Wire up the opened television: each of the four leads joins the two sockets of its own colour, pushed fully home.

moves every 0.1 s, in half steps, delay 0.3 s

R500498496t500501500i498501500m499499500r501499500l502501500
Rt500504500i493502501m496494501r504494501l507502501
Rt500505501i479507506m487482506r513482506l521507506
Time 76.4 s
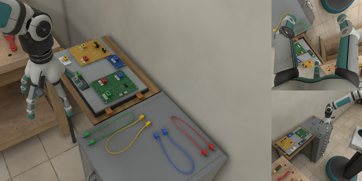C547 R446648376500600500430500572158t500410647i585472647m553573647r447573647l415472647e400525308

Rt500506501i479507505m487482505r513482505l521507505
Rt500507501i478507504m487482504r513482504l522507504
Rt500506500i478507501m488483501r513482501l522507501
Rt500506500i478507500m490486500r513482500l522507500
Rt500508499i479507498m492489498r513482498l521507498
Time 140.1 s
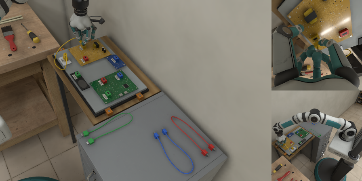C547 R446692506490599494423488437055t500434647i517499648m491485608r514481585l486497647e420589423

R504498498
hold
hold
hold
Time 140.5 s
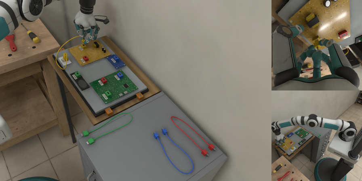C547 R448693507484598487424479438055t500434647i517499648m491485608r514481585l486497647e422601425

hold
R499498495505498503500
R499496493510498506500
R499496490510500506500
R496498491509500505500
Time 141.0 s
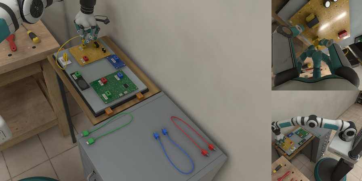C547 R448693507483598487424479438055t500434647i517499648m491485608r514481585l486497647e422600425

R494502494
R496504495
R495504497
R498504496
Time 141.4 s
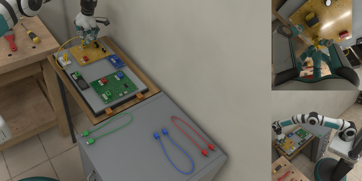C547 R447693506479598494426480436055t500434647i517499648m491485608r514481585l486497647e423593423

R500506496
R500506496
R500506496
hold
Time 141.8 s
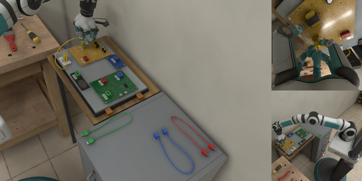C547 R447695506480598494426480436055t500434647i517499648m491485608r514481585l486497647e423594423

hold
R498502496
hold
hold
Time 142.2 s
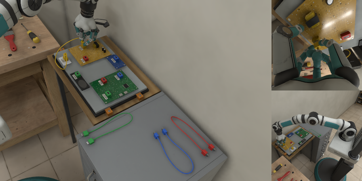C547 R447695506480598494426481436055t500434647i517500647m491485608r514481585l486497646e423594423

hold
R499502497506500490500
R498504499510500478500
R497504498512500470500
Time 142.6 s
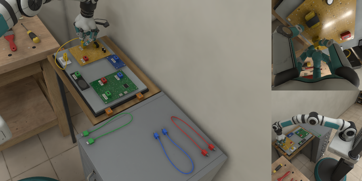C547 R447695506480598494426481436055t500434647i517500647m491485608r514481585l486497646e423594423

R498504499512500470500
R498504499509500480500
hold
hold
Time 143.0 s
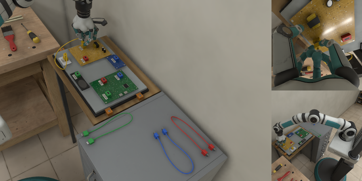C547 R447696507496600501424497435055t500434647i517501647m491485608r514481585l486497646e418582422

hold
hold
Rm500502508
Rm501504510
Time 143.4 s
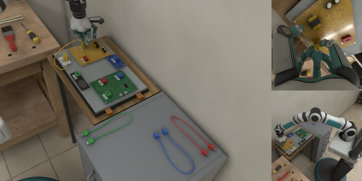C547 R447696507502600503424504435055t500434647i517502647m491485608r514481585l486498646e417581422

Rm501504510
Rm502504509
Rm502503508
Rm503503508
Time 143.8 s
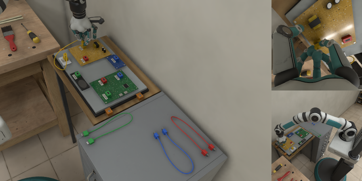C547 R447696507502600503424504435054t500434647i517502647m491487616r514482589l486498646e417581422

Rm503503508
hold
hold
R503508502
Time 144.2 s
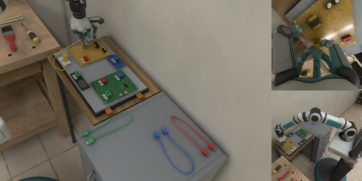C547 R447696507502600503424504435052t500434647i517503647m492489623r513483592l487499646e417581422

R505512503
R504514500
R501516498
R499516497
